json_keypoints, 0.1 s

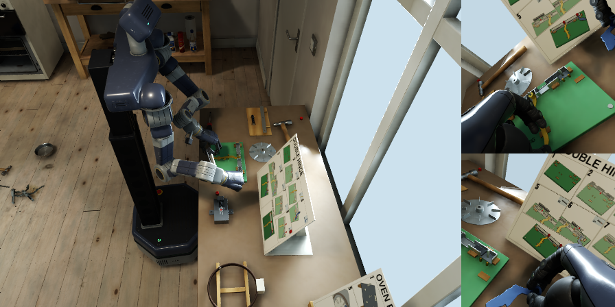R 350 -349 952, -1 28 -96, 100 3 0, 4, tips 15 36 124, 24 52 125, 6 57 126, -10 43 56, -22 42 51. L 277 -133 933, 0 0 -100, -100 9 0, 22, tips 15 -28 124, 23 -66 125, 7 -65 125, -10 -40 66, -21 -39 59. Base. Camera 218 -1193 2077, 10 67 -74, 99 -14 0
{"right": {"points": [350.9, -382.1, 1067.5, 337.9, -349.3, 952.2, 361.6, -348.6, 952.1], "thumb": [14.8, 35.9, 123.8], "index": [23.6, 51.9, 124.7], "middle": [5.8, 57.4, 125.7], "ring": [-9.9, 42.9, 55.9], "little": [-21.7, 41.6, 50.8]}, "left": {"points": [276.8, -132.8, 1053.0, 256.1, -130.6, 932.9, 298.2, -134.4, 933.0], "thumb": [14.9, -28.0, 124.1], "index": [23.3, -65.5, 125.3], "middle": [6.6, -65.1, 125.0], "ring": [-9.7, -39.9, 66.1], "little": [-21.5, -39.0, 59.4]}, "base": [0.0, 0.0, 0.000]}

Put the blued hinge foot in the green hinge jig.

{"right": {"points": [363.6, -368.6, 1067.6, 347.3, -337.7, 952.4, 367.0, -334.0, 952.3], "thumb": [13.8, 51.1, 118.5], "index": [23.0, 50.3, 124.2], "middle": [5.2, 43.5, 118.7], "ring": [-10.0, 43.2, 55.7], "little": [-21.3, 41.6, 50.8]}, "left": {"points": [276.9, -132.7, 1053.0, 256.2, -130.5, 932.9, 298.3, -134.3, 933.1], "thumb": [14.6, -27.4, 124.1], "middle": [6.0, -65.5, 125.1], "ring": [-9.8, -40.5, 65.3], "little": [-21.3, -39.0, 59.4]}, "base": [0.0, 0.1, 0.000]}
